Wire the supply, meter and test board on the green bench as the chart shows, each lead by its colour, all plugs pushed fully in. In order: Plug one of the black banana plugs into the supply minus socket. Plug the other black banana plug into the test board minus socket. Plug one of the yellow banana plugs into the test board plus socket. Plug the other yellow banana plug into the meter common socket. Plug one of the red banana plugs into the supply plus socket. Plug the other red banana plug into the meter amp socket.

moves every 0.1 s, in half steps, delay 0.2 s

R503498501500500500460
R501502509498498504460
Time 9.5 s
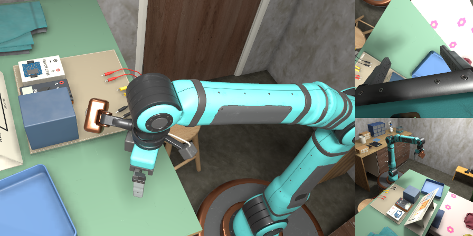C551 R507674344500600500483500402110

R499510524494494506460
R496524551492486513460
R493540579486476519460
R488554604483470526500
R487562621481466529500
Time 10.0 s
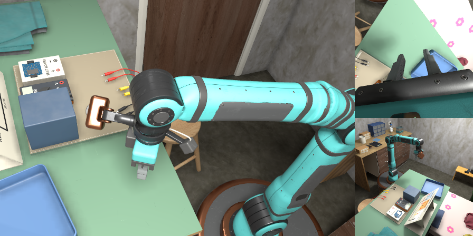C551 R506678351495600496490495401022

R486566630482466534500
R486568634484468534500
R486570634486470536500
R486570634487470535500
R483570634490470536500
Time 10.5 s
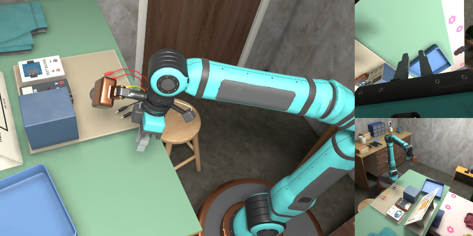C551 R502692377476595479516482403022

R483570634492472534500
R483570634493474536500
R486570634493474536500
R486570634494474538500
R486570634494476538500
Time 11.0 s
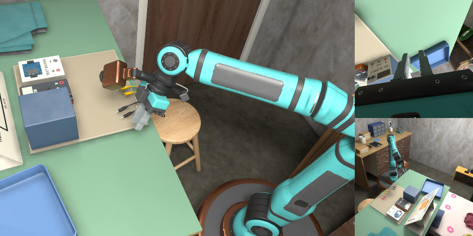C551 R498707404459584465540482410022

R485570633495476539500
R484570631497478538500
R486572623498480537500
R486574613499482534500
R492568585499486527500
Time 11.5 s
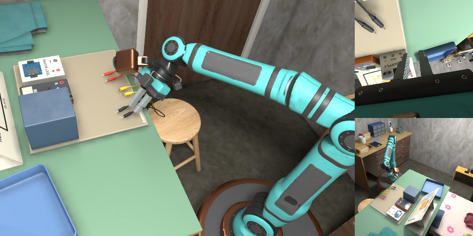C551 R495722432445569453559492420022

R495556554499492517500
R499536524
R500516507
hold
R502500499500500500500
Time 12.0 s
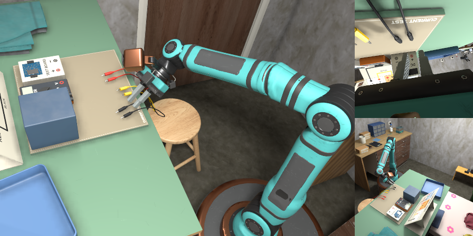C551 R493733444440561449564500423022

hold
hold
R496518493
R489538488502500499500
R486552486
R488548486
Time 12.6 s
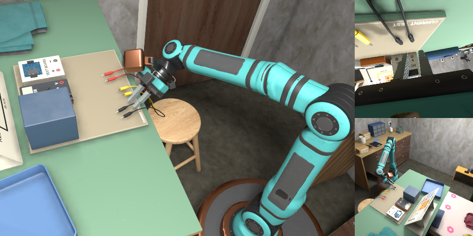C551 R493734444440561449564500423022

R493534490
R497524492
R498512497
R498506497
hold
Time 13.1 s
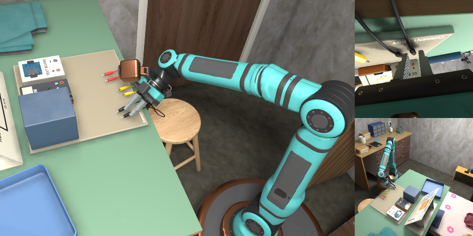C551 R491743442440562449564500424022

hold
hold
R502498499500500500478
hold
hold
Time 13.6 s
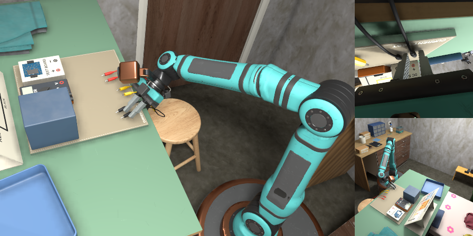C551 R490744441440562449564500424012

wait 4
R503496498
hold
R504494495
R502496496
hold
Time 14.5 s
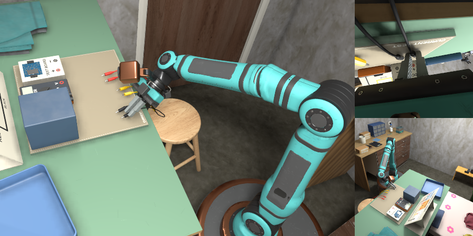C551 R491744441440562449564500424011

hold
hold
R504492499
R506484501
R508468504
R500456507500504500500
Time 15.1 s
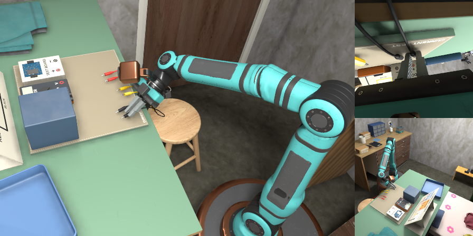C551 R491743441440562449564500424011

R467454508502512499500
R427462506502522499500
R387482501501530502500
R368500497499532503500
R357514492499532503500
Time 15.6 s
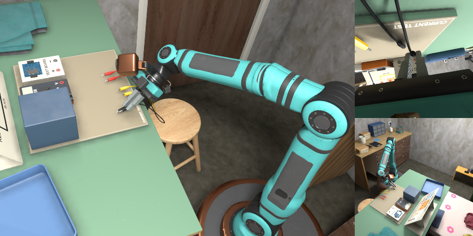C551 R484736443437563454559499419011

R359516486499530503500
R381512481499522503500
R412506480501514504500
R447498482
R472498487
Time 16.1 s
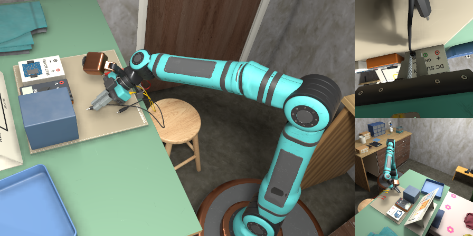C551 R457739441429562467541499409011

hold
hold
hold
hold
hold
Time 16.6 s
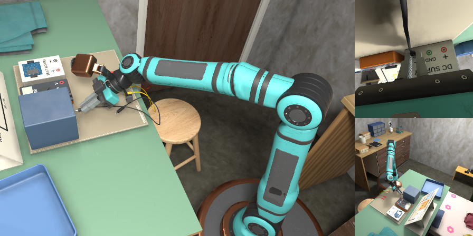C551 R451739439427561469540500408011

R500498500
R500500500
hold
R500500500
R499498498
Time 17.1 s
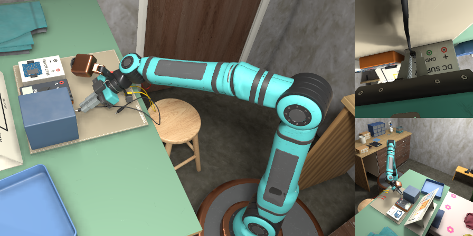C551 R451739439427561469540500408011

R495498496
R491498494
R487498492
R487498492
R487496492
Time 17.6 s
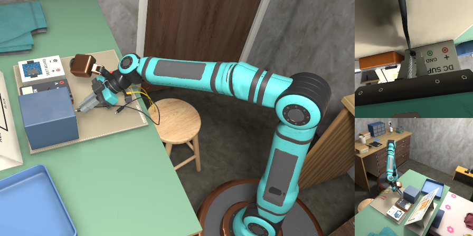C551 R450739439427561469540500408011

R488496493
R487496492
R484496491
R486496493
R484498491
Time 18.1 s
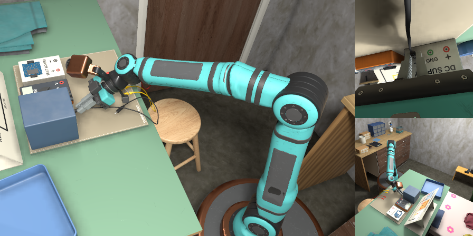C551 R448739438428562469540500408011

R482498491
R482498491
R502498499500500500500
hold
R502498499499500503500
